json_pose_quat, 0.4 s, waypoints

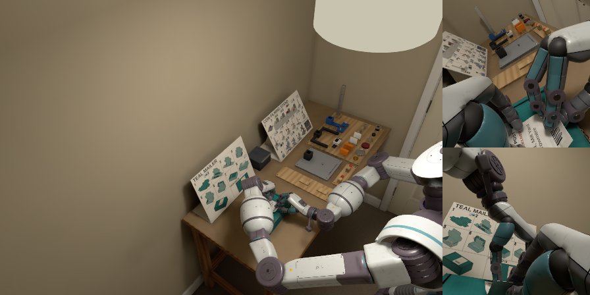R 672 67 88, 74 23 -63, 67 -23 71, 0, tips 22 44 153, 30 60 154, 5 65 154. L 743 73 79, 0 0 -100, -18 98 0, 24, tips 21 -36 153, 29 -80 154, 6 -81 154. Base. Camera 35 973 1493, 56 -49 -66, -71 -70 -8
{"right": {"position": [0.672, 0.067, 0.088], "rotation": [0.176, 0.677, 0.597, 0.393], "gripper": 0.000, "thumb": [0.022, 0.044, 0.153], "index": [0.030, 0.060, 0.154], "middle": [0.005, 0.065, 0.154]}, "left": {"position": [0.743, 0.073, 0.079], "rotation": [0.002, -0.089, 0.996, -0.001], "gripper": 0.024, "thumb": [0.021, -0.036, 0.153], "index": [0.029, -0.080, 0.154], "middle": [0.006, -0.081, 0.154]}, "base": [0.000, 0.000, 0.000]}

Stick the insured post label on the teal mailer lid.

{"right": {"rotation": [0.175, 0.676, 0.598, 0.394], "thumb": [0.023, 0.048, 0.152], "index": [0.030, 0.056, 0.153], "middle": [0.006, 0.064, 0.153]}, "left": {"position": [0.744, 0.073, 0.069], "rotation": [0.003, -0.094, 0.996, -0.002], "gripper": 0.025, "thumb": [0.020, -0.035, 0.153], "index": [0.029, -0.080, 0.155], "middle": [0.006, -0.080, 0.154]}}
